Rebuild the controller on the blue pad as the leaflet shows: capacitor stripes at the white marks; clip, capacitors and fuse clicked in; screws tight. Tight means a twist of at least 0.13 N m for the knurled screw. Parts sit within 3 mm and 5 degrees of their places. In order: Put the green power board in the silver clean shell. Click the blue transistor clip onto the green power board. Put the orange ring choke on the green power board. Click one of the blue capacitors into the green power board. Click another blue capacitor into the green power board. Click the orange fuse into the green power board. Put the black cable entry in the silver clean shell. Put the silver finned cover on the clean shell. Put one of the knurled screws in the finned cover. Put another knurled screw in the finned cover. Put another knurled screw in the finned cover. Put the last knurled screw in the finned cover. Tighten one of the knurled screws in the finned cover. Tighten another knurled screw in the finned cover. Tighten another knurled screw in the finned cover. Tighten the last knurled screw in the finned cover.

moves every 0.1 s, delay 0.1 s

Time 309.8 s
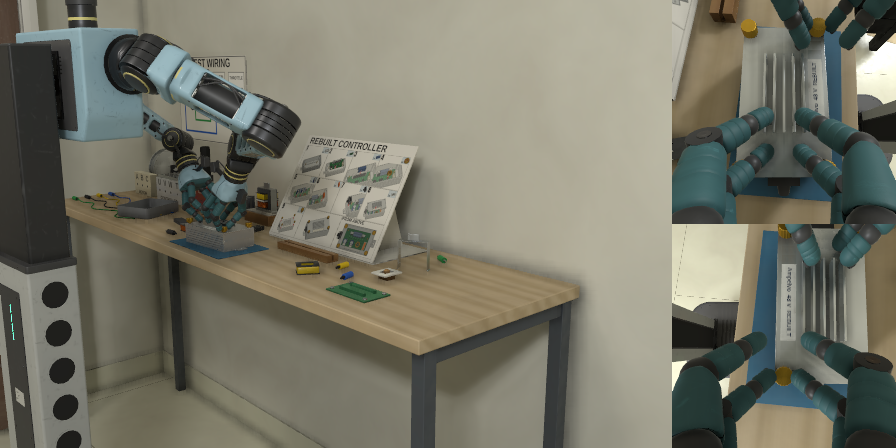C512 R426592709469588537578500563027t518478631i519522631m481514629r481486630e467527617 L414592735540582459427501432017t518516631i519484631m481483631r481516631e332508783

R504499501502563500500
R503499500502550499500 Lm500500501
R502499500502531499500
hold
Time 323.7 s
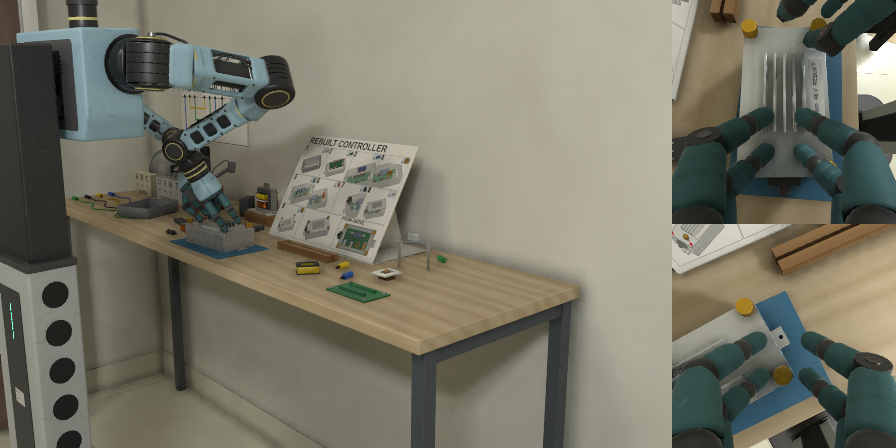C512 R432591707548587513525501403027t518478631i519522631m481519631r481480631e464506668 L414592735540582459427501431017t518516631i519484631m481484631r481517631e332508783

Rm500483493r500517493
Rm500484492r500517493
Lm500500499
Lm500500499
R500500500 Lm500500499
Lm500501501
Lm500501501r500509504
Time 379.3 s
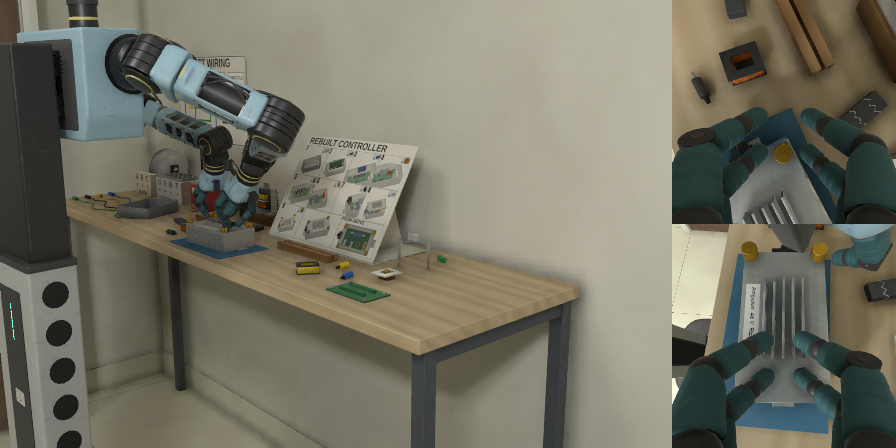C512 R431592718460582541571500570016t519484631i519516631m481516631r481483631e469525624 L415591751482587546593499537027t518521631i519479631m481478631r481523631e364523766

Rm500504502 L497498495500427500500e516493490
L498499495500427500500
L499499494500427500500
L499500495500427500500
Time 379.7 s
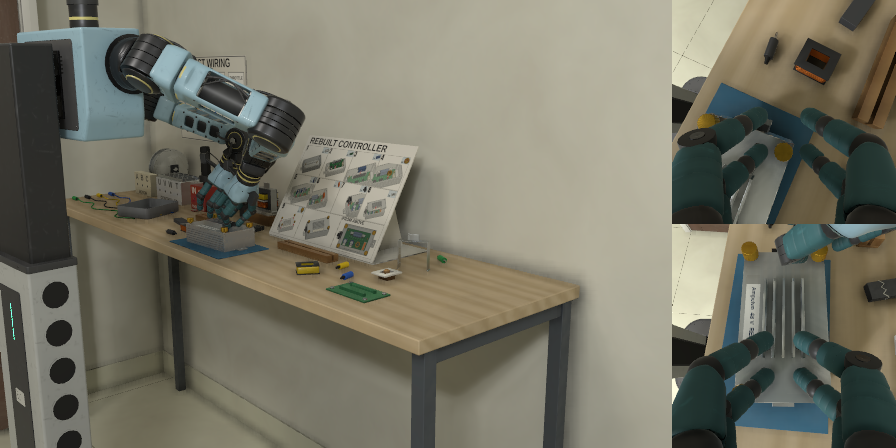C512 R431592718460582541571500570016t519484631i519516631m481516631r481483631e469525624 L414591748453587518535499594027t518521631i519479631m481478631r481523631e370520762

L499501495499428500500
Rr500493503 L500502496499431500500
L501502497499441500500
L501502498499455500500
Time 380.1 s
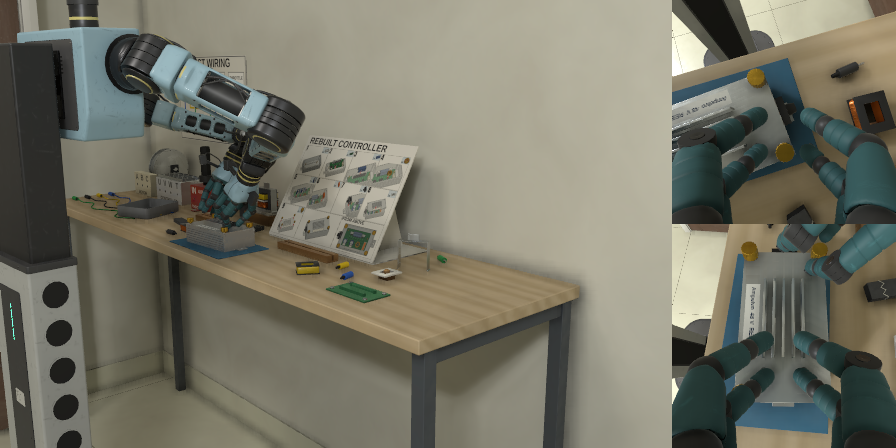C512 R431592718460582541571499570016t519484631i519516631m481516631r481483631e469525624 L414591745456587478454500589027t518521631i519479631m481478631r481523631e364524765

L501501499500473500500
L500500500500487500500
Rm500503501 L500500499
hold
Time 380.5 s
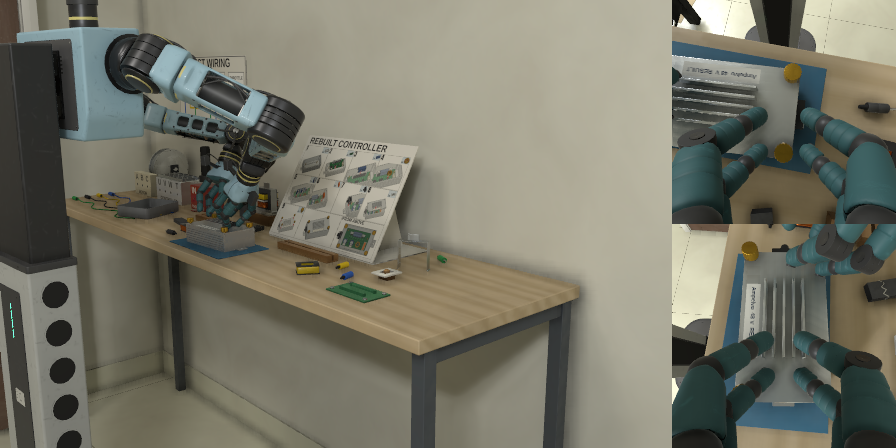C512 R431592718460582541571499570016t519484631i519516631m481516631r481484631e469525624 L414592745468587462424500565027t518521631i519479631m481478631r481523631e358526768

hold
Lm500501500r500498500
Rr500493503 Lm500512499r500488499
Lm500517494r500483494
Lm500517494r500483494
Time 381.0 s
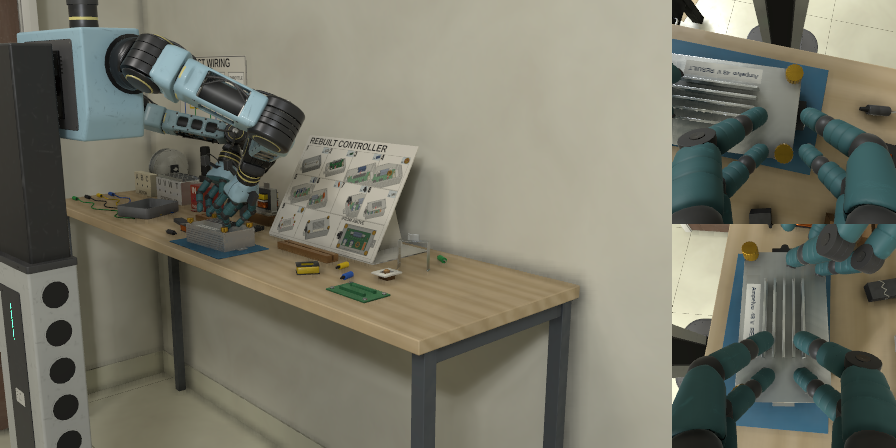C512 R431592718460582541571500570016t519484631i519516631m481517631r481484631e469525624 L414592744468587462422500563027t518521631i519479631m481478631r481522631e357526768

Lm500517493r500483493
Rm500502501 Lm500517493r500483493
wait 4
L500500501500511500500
Rm500501501 L499500502500524500500
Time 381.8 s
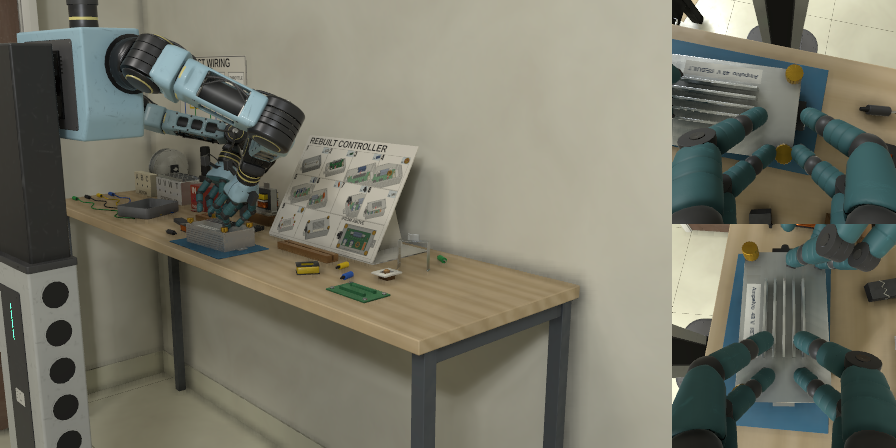C512 R431592718460582541571500570016t519484631i519516631m481517631r481484631e469525624 L414592744468587462423500563027t518521631i519479631m481486630r481514630e357526768

L498500503500542500500
L498500504500557500500
L499500505500567500500
L500500505500571501500
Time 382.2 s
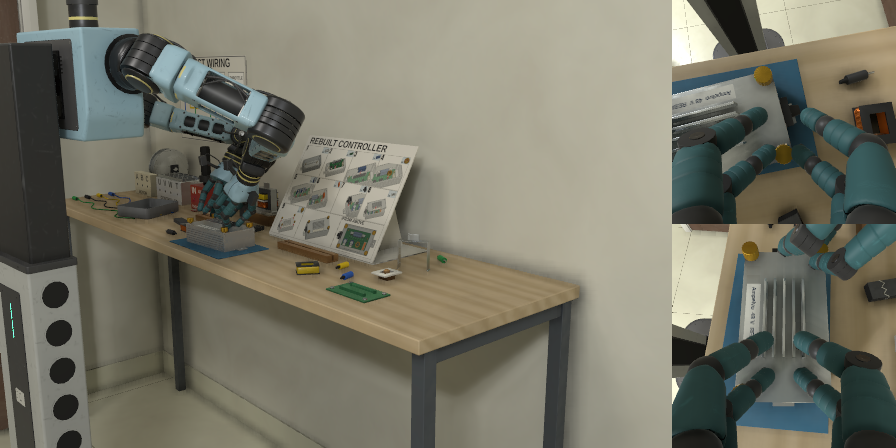C512 R431592718460582541571500570016t519484631i519516631m481517631r481484631e469525624 L413592746454587481462500592027t518521631i519479631m481486630r481514630e364524765

L501500505501573501500
L502500505501573500500
Rm500501501 L503500505500573500500
L504500504500573500500
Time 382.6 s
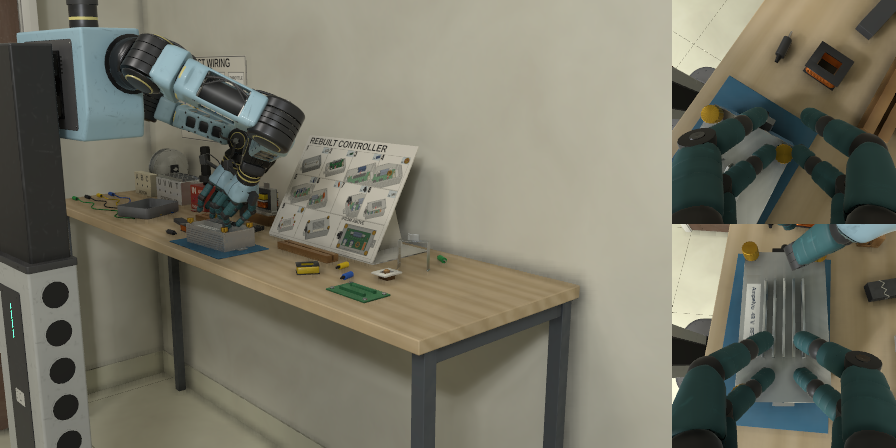C512 R431592718460582541571500570016t519484631i519516631m481517631r481484631e469525624 L413592749455587521542500591027t518521631i519479631m481486630r481514630e370520762

L505500503500573501500
L505500502500573501500
L505500501500573501500
Rm500500501 L505500500500573500500
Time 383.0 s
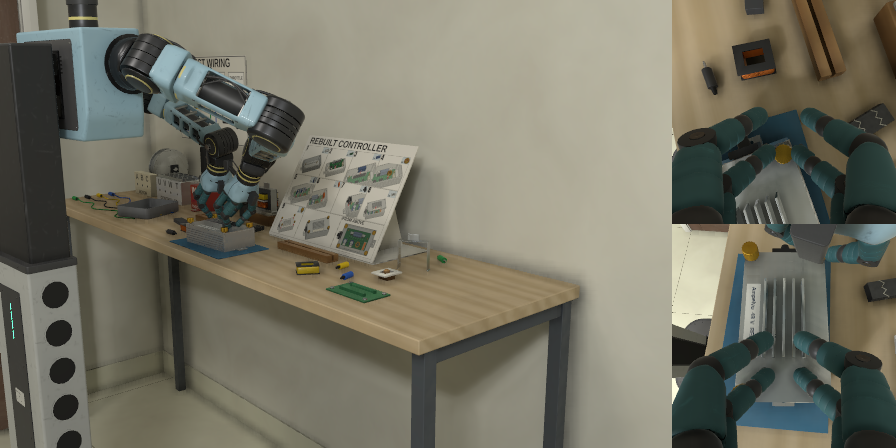C512 R431592718460582541571500570016t519484631i519516631m481516631r481484631e469525624 L415592750480586546592500539027t518521631i519479631m481485630r481514630e369514766

L505500498500573500500
Rr500494503 L504500497499572500500
L504500496499572501500e468470523
L503500495499572501500e462475522
